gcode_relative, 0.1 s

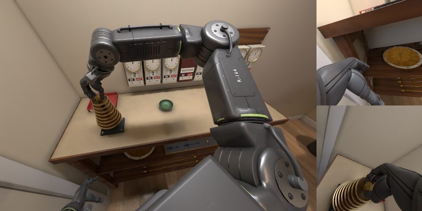R 505 -22 1053, 0 0 -100, 74 67 0, 17, tips 7 24 104, 21 50 105, 2 57 106, -8 34 48, -18 34 43. L 335 140 705, 1 -43 -90, -100 -5 1, 81, tips 13 10 103, 18 -89 104, 3 -89 105, -11 -90 102, -24 -88 86. Base. Head -33 44. Camera 118 -43 1313, 60 -40 -70, -55 -83 0

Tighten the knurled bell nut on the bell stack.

T1 G91 G1 X0.6 Y0.0 Z0.0 A0.2 B0.4 C-2.9 S1.7
T1 M100 (thumb) 0.6 3.1 -3.2
T1 M100 (index) -0.4 -2.4 -0.8
T1 M100 (middle) 0.0 -2.2 -0.9
T1 M100 (little) -0.3 0.8 -1.2
